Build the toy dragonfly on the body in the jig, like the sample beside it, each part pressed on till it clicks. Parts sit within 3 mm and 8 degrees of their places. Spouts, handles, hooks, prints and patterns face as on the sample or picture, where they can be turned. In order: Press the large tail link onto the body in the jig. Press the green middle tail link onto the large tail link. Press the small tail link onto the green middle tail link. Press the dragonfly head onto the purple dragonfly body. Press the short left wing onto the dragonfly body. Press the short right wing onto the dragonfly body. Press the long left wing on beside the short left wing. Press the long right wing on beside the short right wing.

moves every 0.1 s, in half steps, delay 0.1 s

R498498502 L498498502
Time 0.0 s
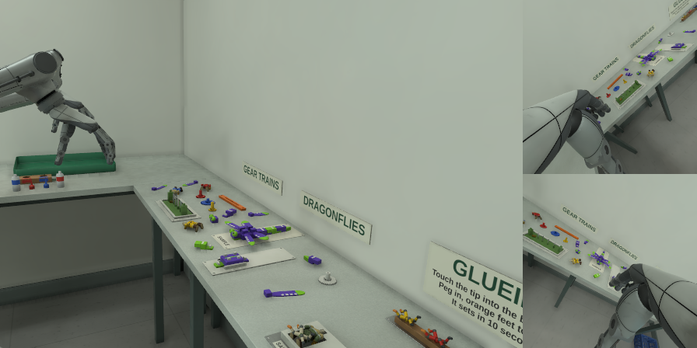C514 R389559517500600500595500533104t509490633i525612635m507613635r489613631e328532433 L331557629500600500405500467104t509510633i525388635m506387635r489387631e272530697

B502499500
B506495502
R498498500 L498500500 B511490503
B517485505
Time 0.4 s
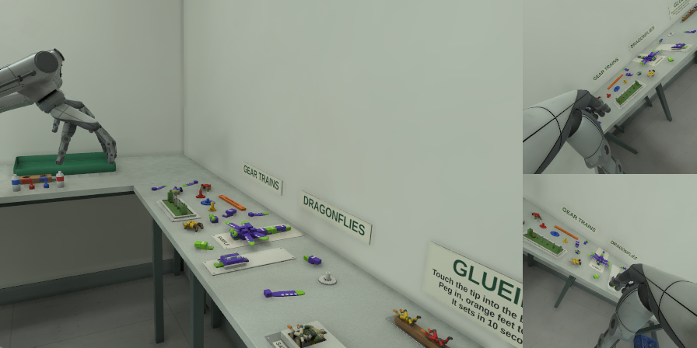C514 R391558517500600500594500533104t509490633i525612635m507613635r489613631e331532433 L333557629500600500406500467104t509510633i525388635m506387635r489387631e274530696

B523480506
B529476508
B535471509
B539467511
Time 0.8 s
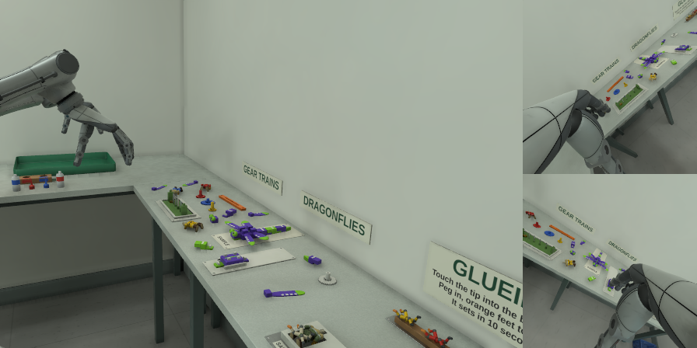C514 R403559515500600500594500535104t509490633i525612635m507613635r489613631e342532431 L344557626500600500406500465104t509510633i525388635m506387635r489387631e281530693

B543464512
B547461513
B551458513
B553455514
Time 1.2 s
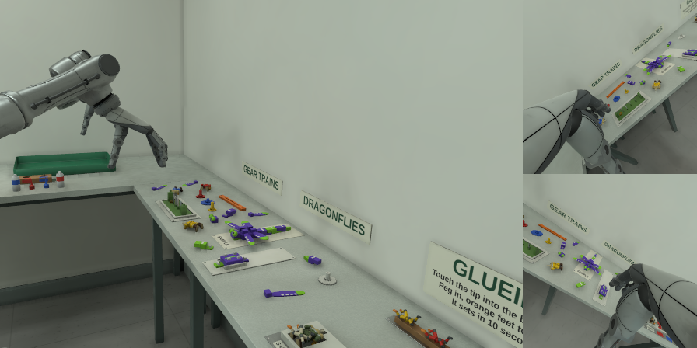C514 R430558513500600500592500538104t509490633i525612635m507613635r489613631e375532426 L366557622500600500408500462104t509510633i525388635m506387635r489387631e303530685

B555454515
B557453516
B558452516
B558452515
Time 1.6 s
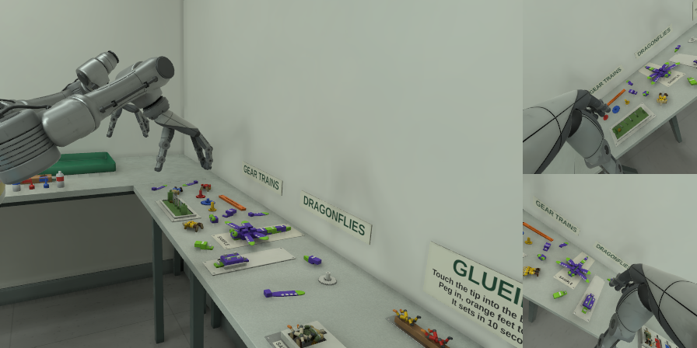C514 R461559512500600500591500542104t509490633i525612635m507613635r489613631e409532422 L392557617500600500409500458104t509510633i525388635m506387635r489387631e325530678

B558453515
B557453515
B555454515
B552456514
